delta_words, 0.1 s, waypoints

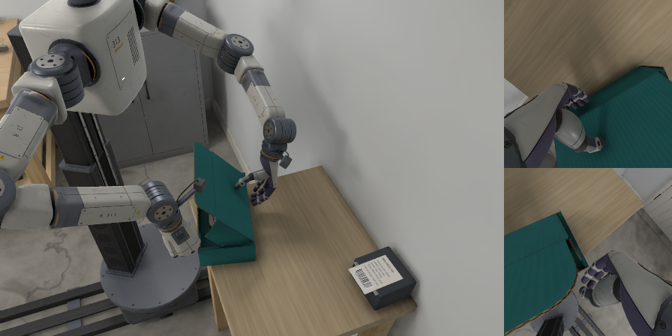R -176 870 632, -20 78 60, 55 59 -59, 3, tips 15 38 124, 21 58 125, 4 55 125, -12 54 122, -28 54 110. L -18 890 799, -79 57 -23, -57 -82 -4, 73, tips 15 -3 124, 21 -91 126, 4 -91 125, -12 -92 122, -27 -90 109. Base. Camera 989, 0 70 71, 100 0 0

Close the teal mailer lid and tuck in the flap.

R left 46 up 24 away 31 tipaway 6 ccw 21 tipright 1 close 3t500505500i500495500m500496500r500497500l500498500 L up 1 away 1 cw 1 close 1t500498500i500500500m500500500r500500500l499498499 B500500500
